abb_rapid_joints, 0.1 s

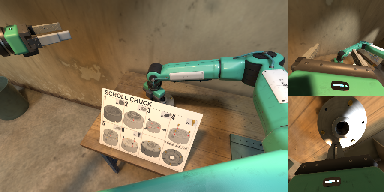R joints 81 35 -103 97 -100 73 119, 581 -154 84, 0 1 -100, -82 -57 0, 8. L joints 52 54 -30 119 -77 39 -9, 577 151 508, 43 -90 -7, -89 -44 14, 110. Torso joints 723. Base. Camera 132 -14 690, 63 -13 -76, -19 -98 0
T_ROB_R: MoveAbsJ [80.9,35.1,-102.7,96.6,-99.7,72.9,119.1], vmax, fine, tool0;
T_ROB_R: g_MoveTo 8.4;
T_ROB_L: MoveAbsJ [51.6,54.0,-30.4,119.3,-77.3,39.0,-9.2], vmax, fine, tool0;
T_ROB_L: g_MoveTo 110.0;
Set_torso [722.8];
Set_base [0.0,0.0,0.0];

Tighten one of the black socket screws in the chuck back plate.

T_ROB_R: MoveAbsJ [81.0,34.9,-102.9,96.5,-99.7,73.1,119.1], vmax, fine, tool0;
T_ROB_R: g_MoveTo 0.2;
